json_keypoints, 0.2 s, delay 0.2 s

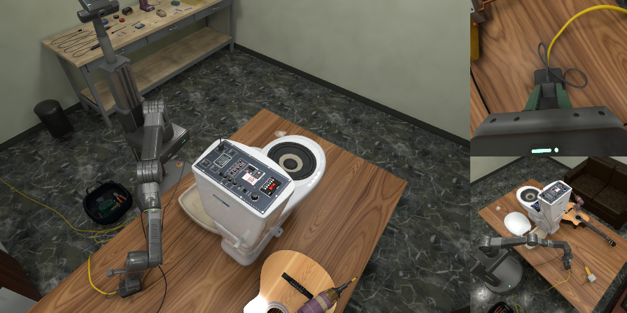R 461 -698 52, -23 -32 -92, -80 60 0, 29. Camera 1034 -745 1351, -34 55 -77, 85 53 1
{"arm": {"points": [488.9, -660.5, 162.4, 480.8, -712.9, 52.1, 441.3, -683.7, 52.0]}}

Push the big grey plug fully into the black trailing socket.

{"arm": {"points": [490.5, -660.6, 164.3, 469.7, -704.7, 54.2, 453.6, -692.8, 54.3]}}
